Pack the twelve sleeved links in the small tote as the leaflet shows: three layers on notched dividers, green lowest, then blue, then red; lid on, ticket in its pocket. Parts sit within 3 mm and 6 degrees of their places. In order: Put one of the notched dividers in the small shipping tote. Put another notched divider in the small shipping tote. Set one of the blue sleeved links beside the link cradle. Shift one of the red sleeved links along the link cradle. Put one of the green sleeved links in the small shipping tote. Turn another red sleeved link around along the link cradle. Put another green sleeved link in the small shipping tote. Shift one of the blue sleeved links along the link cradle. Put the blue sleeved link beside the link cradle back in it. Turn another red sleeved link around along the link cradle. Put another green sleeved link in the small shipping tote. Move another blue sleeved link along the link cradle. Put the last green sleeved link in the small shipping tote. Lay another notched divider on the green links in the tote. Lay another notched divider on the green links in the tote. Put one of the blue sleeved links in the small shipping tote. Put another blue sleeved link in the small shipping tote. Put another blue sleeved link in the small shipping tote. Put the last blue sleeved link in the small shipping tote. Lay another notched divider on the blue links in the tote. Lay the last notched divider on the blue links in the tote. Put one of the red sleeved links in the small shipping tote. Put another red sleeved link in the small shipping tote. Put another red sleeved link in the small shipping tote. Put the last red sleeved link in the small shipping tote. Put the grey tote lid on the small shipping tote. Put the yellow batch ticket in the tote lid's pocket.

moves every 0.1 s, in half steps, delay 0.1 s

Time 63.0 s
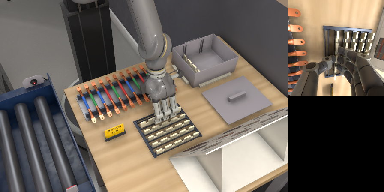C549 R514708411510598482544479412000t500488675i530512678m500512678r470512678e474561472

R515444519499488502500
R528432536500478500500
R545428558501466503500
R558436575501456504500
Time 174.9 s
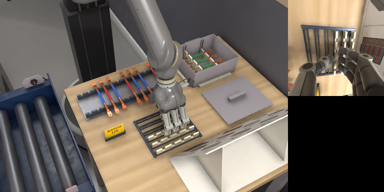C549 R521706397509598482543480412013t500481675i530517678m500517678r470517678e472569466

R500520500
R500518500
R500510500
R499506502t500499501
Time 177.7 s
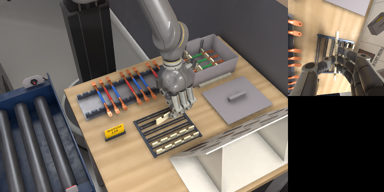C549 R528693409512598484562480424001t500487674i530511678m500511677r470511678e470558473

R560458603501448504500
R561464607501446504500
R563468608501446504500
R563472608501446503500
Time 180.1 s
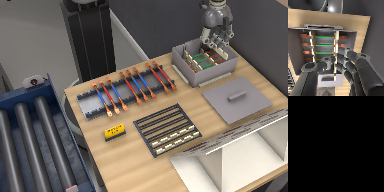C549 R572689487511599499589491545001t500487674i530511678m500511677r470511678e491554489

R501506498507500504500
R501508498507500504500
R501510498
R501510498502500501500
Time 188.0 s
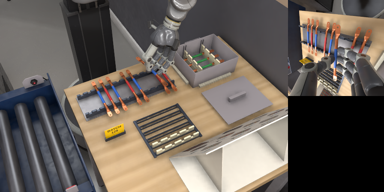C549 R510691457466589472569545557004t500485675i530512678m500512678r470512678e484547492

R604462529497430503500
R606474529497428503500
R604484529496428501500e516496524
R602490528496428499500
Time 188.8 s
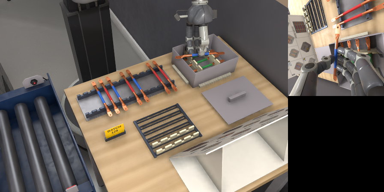C549 R557684468509587451482550585004t500485675i530512678m500512678r470512678e492543505

R555526513499460497500
R529526507499478497500
R512516502
R503504499501498498500
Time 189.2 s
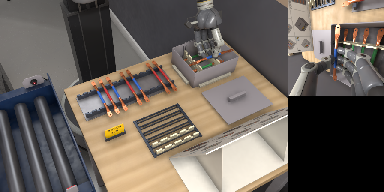C549 R568689471522586454461551576004t500485675i530512678m500512678r470512678e497547504

hold
hold
R501514498
R499530497
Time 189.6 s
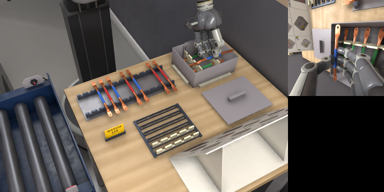C549 R568689471523586454461551576004t500485675i530512678m500512678r470512678e497548503

R499546496
R501552496e524538478
R501544498
R500528500
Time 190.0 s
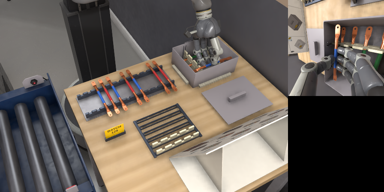C549 R568700470523586454461551577004t500485675i530512678m500512678r470512678e501554500

R499518502
R500516500
hold
R500502500t500511496i500494498m500494498r500494498
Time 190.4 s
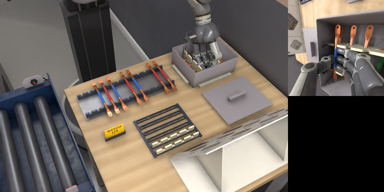C549 R568704470523586454461551577004t500485675i530512678m500512678r470512678e504558498

Rt500504499i500498499m500498499r500498499
Rt500499500i500501500m500501500r500501500
Rt500498500i500502500m500502500r500502500
Rt500497499i500503500m500504500r500504500
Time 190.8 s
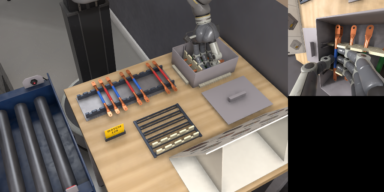C549 R568704470523586454461551576006t500483676i530513678m500513678r470513678e504558498

Ri500503500m500503500r500503500
hold
Rt500499500i500502500m500502500r500502500
Rt500500501i500502500
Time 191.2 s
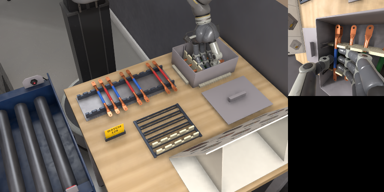C549 R568704470523586454461551577013t500481675i530516678m500517678r470517678e504558498

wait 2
R497492501
R496482507
R494470513
R488458519
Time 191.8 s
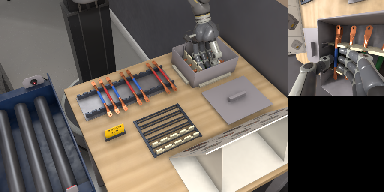C549 R568702471523586454461551577013t500481676i530517679m500517678r470517678e503557499

R474442523500506500500
R459430523500516500500
R439436512500532500500
R421454498502546501500
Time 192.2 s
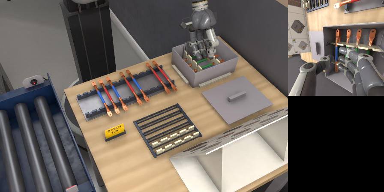C549 R562690475521586453466552578013t500481676i530517679m500517678r470517678e496546505

R407474483502558501500
R396488471501568503500
R392504462501572503500
R396516459501572503500e489510467
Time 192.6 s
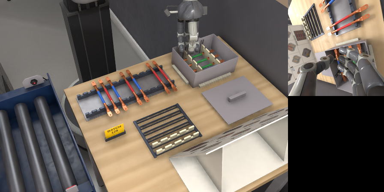C549 R542683473500586449501551586013t500481676i530517679m500517678r470517678e489539508

R395524452501572503500
R396532451502572501500
R397540449500572500500
R401544448499570502500
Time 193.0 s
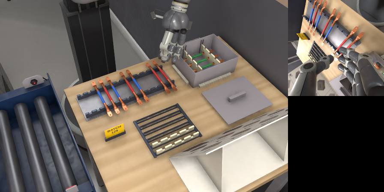C549 R518687463474587457545550574013t500481676i530517679m500517678r470517678e487542501

R413548452501562503500
R427550460502550501500
R451542474500534500500
R476532488500518500500
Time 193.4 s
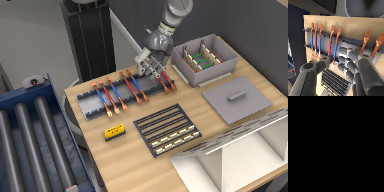C549 R498698453457587474574550545013t500481676i530517679m500517678r470517678e485551488

R491516495
hold
R500500500
hold
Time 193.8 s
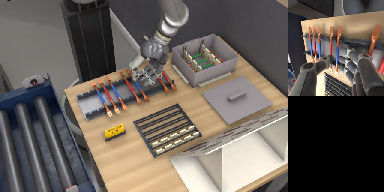C549 R495702451455586478577550539013t500481676i530517679m500517678r470517678e485554485

hold
R498506499
R494514498
R495520496498500499500
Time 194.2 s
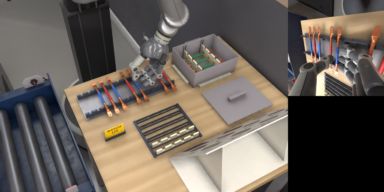C549 R495703451455587478577550539013t500481676i530517679m500517678r470517678e486555484

R497520497
R496516499e498512487
R494514498e495510488
R497510497e500506494
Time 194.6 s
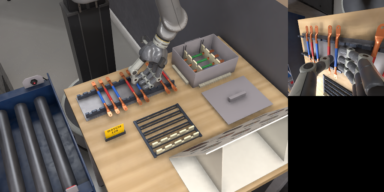C549 R494707451455586477577550539013t500481676i530517679m500517678r470517678e487557482

Re501502498
hold
Rt500505500i500495500m500495500r500495500
Rt500506500i500494500r500494500
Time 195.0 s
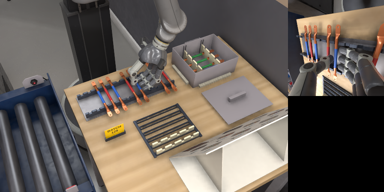C549 R493708451455586477577550539013t500481676i530517679m500517678r470517678e487559481

Ri500494500m500494500
Rt500501500i500494500m500498500r500498500
Rt500507497i500497498m500497498r500497498
Rt500512494i500494497m500494497r500494497
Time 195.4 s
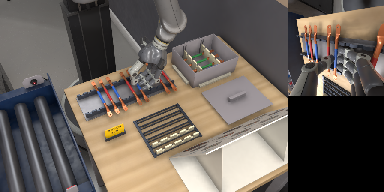C549 R493708451455586477577550539006t500484677i530513679m500513679r470513679e487558481

Rt500517492i500492496m500492496r500491496
hold
Rm500492497
hold
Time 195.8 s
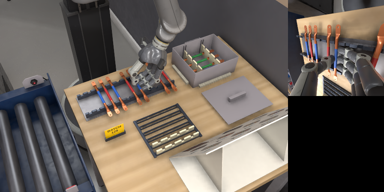C549 R493708451455586477577550539004t500485676i530513678m500513678r470513678e486558481

hold
R499492502
R499480502
R505468504500504500500
R514458509500510500500
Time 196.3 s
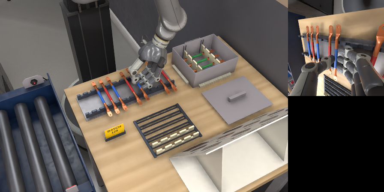C549 R494705451455586477577550538004t500485676i530513678m500513678r470513678e486557482

R538444520500526500500
R562436536502544501500
R584438552502558501500
R597448560501568503500
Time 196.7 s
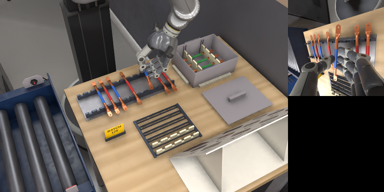C549 R504693457452587489585550518004t500485676i530513678m500513678r470513678e485552486

R602460562501572503500
R602470563502572501500
R600476563502574501500
R600484563502574501500
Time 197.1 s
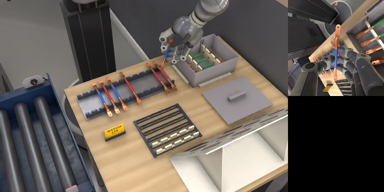C549 R526684471452586515582550473004t500485676i530513678m500513678r470513678e492556488

R602492563502574501500e524534489
R598500562502572501500
R585512556503564499500
R571524548503554499500
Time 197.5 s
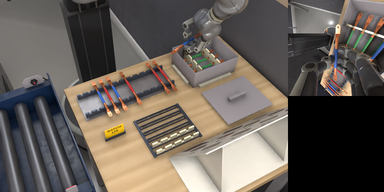C549 R548683485466586538556551435004t500485676i530513678m500513678r470513678e497562487

R549530532501538498500
R524530516501520498500
R507518504501508498500
hold
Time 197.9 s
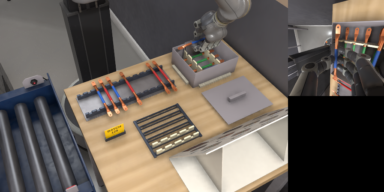C549 R557688491476586546539552424004t500485676i530513678m500513678r470513678e501567486

R500502500
hold
R500502500
R500514500
R501528503500502500500
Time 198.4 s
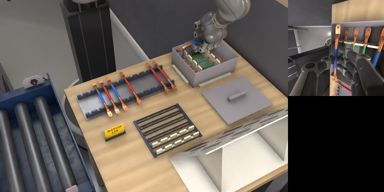C549 R557689491477586546539552424004t500485676i530513678m500513678r470513678e501568485

R501546504i500491496
R499554504
R497544503
R497528501
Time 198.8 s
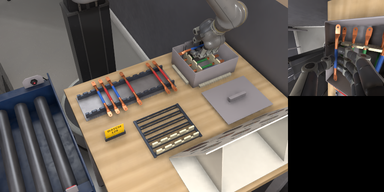C549 R557698492477586546538552424004t500485676i530512678m500513678r470513678e503573484

R499520502
R500516500
R501510498
Rt500511495i500494497m500494498r500494497
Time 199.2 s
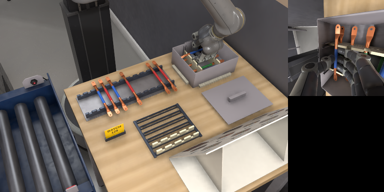C549 R557704492477586546538552424004t500485676i530512678m500513678r470513678e505577483

Rt500504498i500498499m500498499r500498499
Rt500499500i500501500m500501500r500501500
Rt500498500i500502500m500502500r500502500
Rt500497500i500503500m500504500r500504500
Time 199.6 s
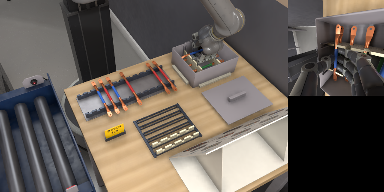C549 R557704492477586546538552423006t500484676i530513678m500513678r470513678e505577483

hold
Rm500502500
Ri500502500
Ri500501500
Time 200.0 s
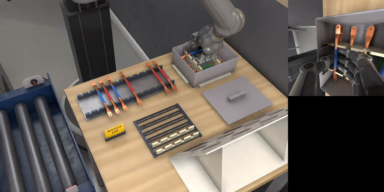C549 R557704492477586546538552423012t500481676i530517678m500517678r470517678e505577483

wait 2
R501492498
R504482493
R507466485
R507452477500498500500
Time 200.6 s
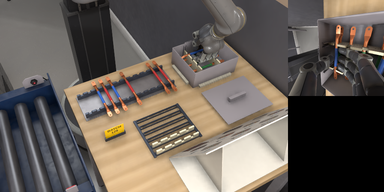C549 R558701491477586546538551423012t500481676i530517678m500517678r470517678e504576483

R498440466498492499500
R483432455496484499500
R455436442495470496500
R428450435491456495500e458450501
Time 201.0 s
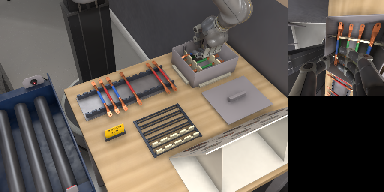C549 R556688482474587542546549426012t500481676i530517678m500517678r470517678e501569485

R405466435490446493500
R395480435490442491500
R387494439492440491500
R384504443493440489500
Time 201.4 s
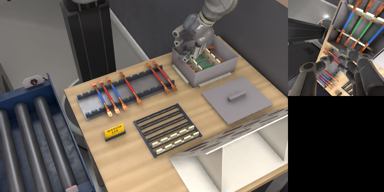C549 R534681467468592523576540448012t500481676i530517678m500517678r470517678e490557485

R381510444493440487500
R380516448495440488500
R382522450495440488500
R383528451498442487500
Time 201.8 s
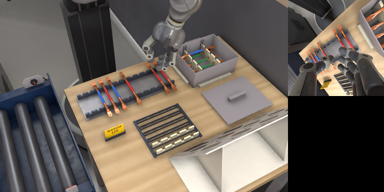C549 R508684455471595505595530487012t500481676i530517678m500517678r470517678e474546487

R383534451500444487500e420484487
R385540453502444488500
R397546459502450488500
R414550467501460490500
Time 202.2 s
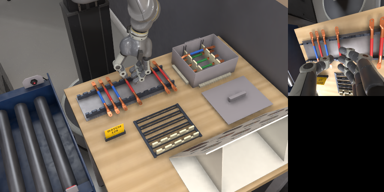C549 R483692444481598495594520528012t500481676i530517678m500517678r470517678e457542484

R446546479502474494500
R474536490501488496500
R490518497500496500500
hold
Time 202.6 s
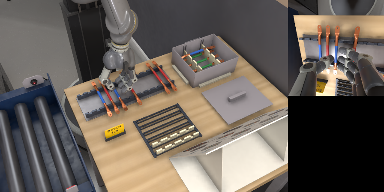C549 R472702440486599493588515544012t500481676i530517678m500517678r470517678e449546479

R500500500
hold
hold
hold
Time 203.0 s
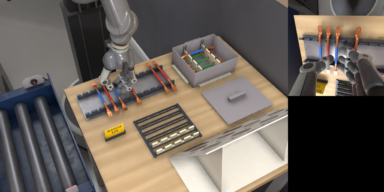C549 R472702440486599493588516545012t500481676i530517678m500517678r470517678e450546478

R500506500
R500514500
R498520499
R498520499
R500518500
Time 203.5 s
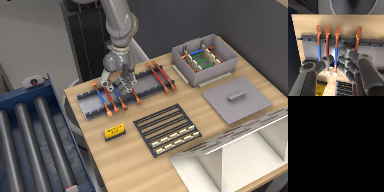C549 R472705440486599493588516544012t500481676i530517678m500517678r470517678e451548477

R501516498
hold
hold
Rt500499500
